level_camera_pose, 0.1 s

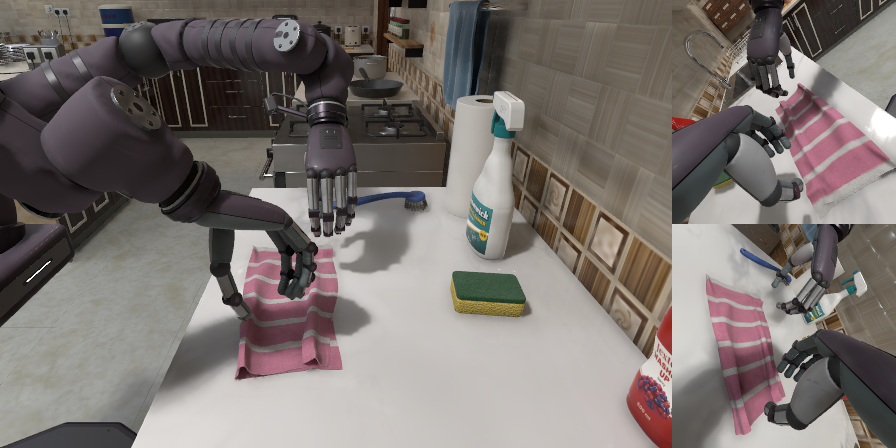R -89 315 404, 19 97 -17, 71 -1 70, 46, tips 15 12 140, 21 72 140, 4 72 141, -13 73 136, -27 75 121. L -28 310 598, 0 100 0, -5 0 100, 46, tips 15 -11 139, 21 -72 140, 4 -73 140, -12 -73 136, -27 -75 121. Camera 1306, 0 47 88, 100 1 0
R478579351519597483571499570046t500500500i500500500m500500500r500500500l500500500 L493577400500600500495500600046t500500500i500500500m500500500r500500500l500500500

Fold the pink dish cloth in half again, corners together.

R476578354522597487557498582046 L493577398500600500494500600046
